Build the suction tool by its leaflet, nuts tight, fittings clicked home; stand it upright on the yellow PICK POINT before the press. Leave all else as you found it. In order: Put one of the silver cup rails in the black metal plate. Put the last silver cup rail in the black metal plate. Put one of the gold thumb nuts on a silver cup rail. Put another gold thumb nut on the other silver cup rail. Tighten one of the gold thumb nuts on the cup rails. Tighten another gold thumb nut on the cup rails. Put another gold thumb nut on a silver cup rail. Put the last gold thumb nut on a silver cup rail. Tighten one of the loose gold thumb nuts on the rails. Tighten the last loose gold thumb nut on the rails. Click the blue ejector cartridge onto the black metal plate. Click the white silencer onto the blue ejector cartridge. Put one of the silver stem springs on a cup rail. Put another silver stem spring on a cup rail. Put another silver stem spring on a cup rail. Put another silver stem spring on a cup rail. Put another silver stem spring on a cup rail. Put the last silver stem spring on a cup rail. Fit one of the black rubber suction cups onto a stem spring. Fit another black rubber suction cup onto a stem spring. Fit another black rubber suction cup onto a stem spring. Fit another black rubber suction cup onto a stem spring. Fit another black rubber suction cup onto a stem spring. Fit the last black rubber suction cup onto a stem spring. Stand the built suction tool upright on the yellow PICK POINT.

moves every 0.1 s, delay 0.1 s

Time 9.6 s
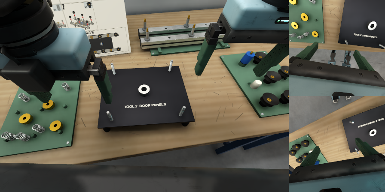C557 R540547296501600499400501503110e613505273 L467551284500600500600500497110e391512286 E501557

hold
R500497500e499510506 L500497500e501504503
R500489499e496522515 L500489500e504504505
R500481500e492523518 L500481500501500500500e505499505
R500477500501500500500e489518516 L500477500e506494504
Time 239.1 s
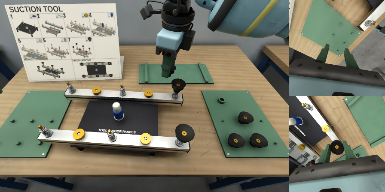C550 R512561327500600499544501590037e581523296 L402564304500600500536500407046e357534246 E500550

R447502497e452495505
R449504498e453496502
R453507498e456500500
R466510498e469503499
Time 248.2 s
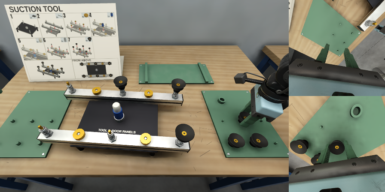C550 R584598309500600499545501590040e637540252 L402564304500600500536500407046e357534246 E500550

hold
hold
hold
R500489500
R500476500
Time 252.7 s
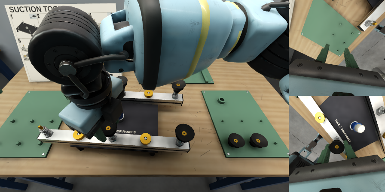C550 R476572285500600500544500590042e553520297 L402564304500600500536500407046e357534246 E500550

hold
R500502500500500499490
R500504500500500499490
R500507500500500500490
R500511500
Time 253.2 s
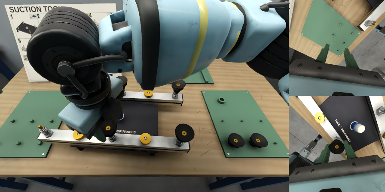C550 R476572285500600500545500590042e553520297 L402564304500600500536500407046e357534246 E500550

R500512500
R500510500
R500506500
R500502500
R500500500
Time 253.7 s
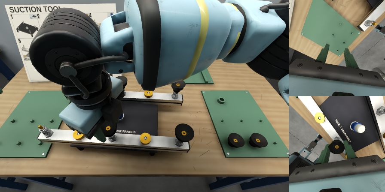C550 R476572285500600500545500590042e553520297 L402564304500600500536500407046e357534246 E500550

R500499500
R500498500
hold
hold
R500500500
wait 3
R500500500500500500516
R500499500
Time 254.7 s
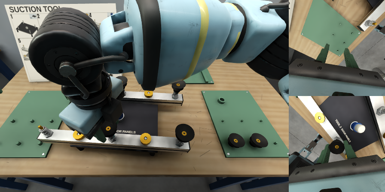C550 R476572285500600499545500589042e553520297 L402564304500600500536500407046e357534246 E500550

R500498500
hold
R500497500
R500491500
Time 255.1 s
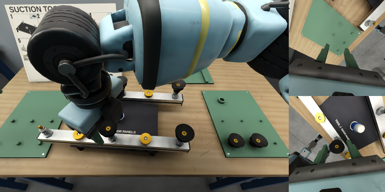C550 R476571285500600499545500589058e553519297 L402564304500600500536500407046e357534246 E500550

R500485500
R500484500
R500488500
hold
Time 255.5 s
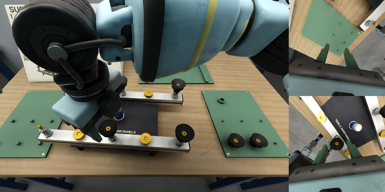C550 R476566285500600499545500590058e553517297 L402564304500600500536500407046e357534246 E500550

hold
hold
B500501500
B500505500
B501511500
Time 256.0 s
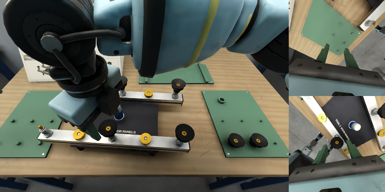C550 R476565285500600499545500590058e553516296 L402564304500600500536500407046e357534246 E500550

B502518500
B502524500
B502529500
B502532500
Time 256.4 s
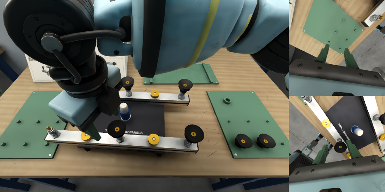C550 R476565285500600499545501590058e551516296 L402564304500600500536500407046e355534246 E500550

B502534499
B502534499
B503534500
B503532500
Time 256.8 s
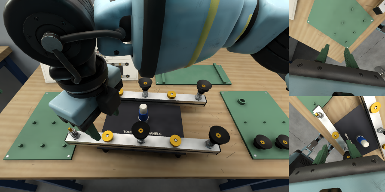C550 R476565285500600499545500590058e551516297 L402564304500600500536500407046e355534246 E500550

B502529500
B501525500
B501519500
B501513500
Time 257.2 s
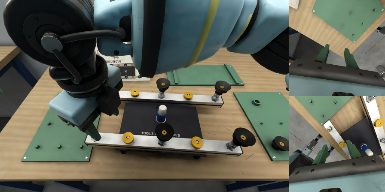C550 R476565285500600499545500590058e554516296 L402564304500600500536500407046e357534246 E500550

B501507500
hold
hold
hold
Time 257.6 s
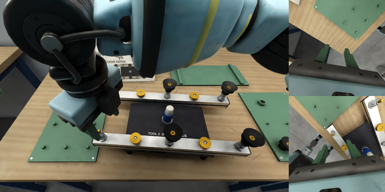C550 R476565285500600499545500590058e553516296 L402564304500600500536500407046e357534246 E500550

hold
hold
R512500500500500500503
R526500500
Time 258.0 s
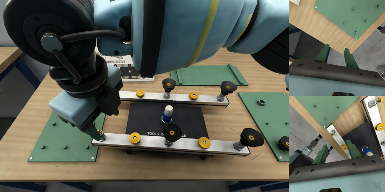C550 R477565285500600499544500590059e555516297 L402564304500600500536500407046e357534246 E500550

R538500500
R547500500
R552500501
R553500500
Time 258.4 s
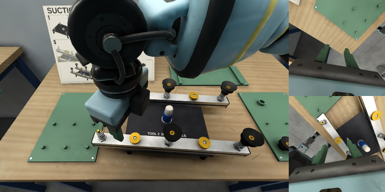C550 R491565285500600500545500589061e568517297 L402564304500600500536500407046e357534246 E500550

R554499500
R554499500
R554500500e554505479
R554500500e553504474
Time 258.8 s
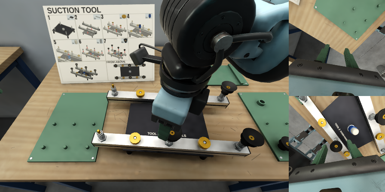C550 R515565286500600500545500589061e592520292 L402564304500600500536500407046e357534246 E500550

R554500500
R554500500
R554500500
R554500500
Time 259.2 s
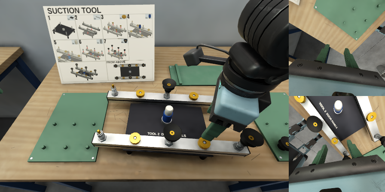C550 R538565286500600500545500590061e615524279 L402564304500600500536500407046e357534246 E500550

R554500500
R554500501
R554500501
R554500500
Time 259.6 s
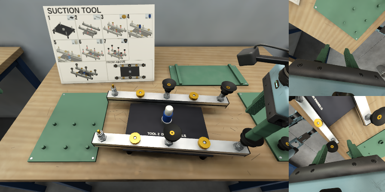C550 R561565286500600500544500590061e632529259 L402564304500600500536500407046e357534246 E500550

R554499500
R554499500500500499500
R554500500
R554502500
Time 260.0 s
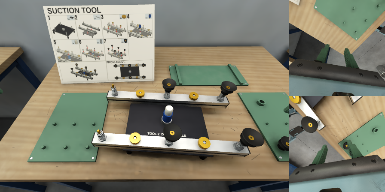C550 R585565286500600500544501590061e642533238 L402564304500600500536500407046e357534246 E500550

R553506500
R551512501
R546522501
R540532500e502505475
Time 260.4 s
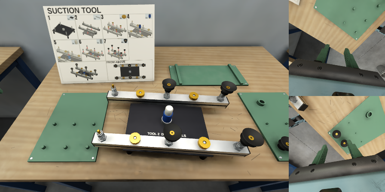C550 R610568287500600499545501590061e645535218 L402564304500600500536500407046e357534246 E500550

R529540500e501505481
R518541500e501504487
R508534500e500502493
R503525500
